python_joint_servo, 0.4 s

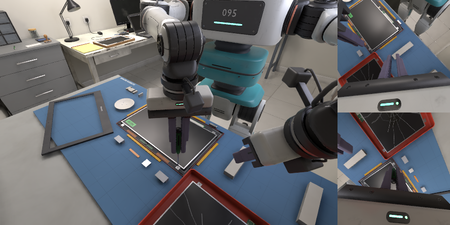R joints 94 -12 -94 40 -83 90 -168, 549 65 105, 0 0 -100, 64 -77 0, 13. L joints 82 41 -75 69 -69 101 -96, 493 211 119, -30 -40 -87, -80 60 0, 16. Torso joints 357. Base. Camera 793 226 443, -63 -48 -61, -59 80 -2
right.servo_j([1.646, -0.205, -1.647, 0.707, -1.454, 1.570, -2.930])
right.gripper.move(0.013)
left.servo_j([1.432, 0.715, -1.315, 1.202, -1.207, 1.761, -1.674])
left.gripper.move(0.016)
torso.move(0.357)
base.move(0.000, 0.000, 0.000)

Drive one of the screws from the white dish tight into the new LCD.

right.servo_j([1.634, -0.201, -1.658, 0.712, -1.454, 1.555, -2.624])
right.gripper.move(0.000)
left.servo_j([1.431, 0.713, -1.316, 1.198, -1.208, 1.761, -1.676])
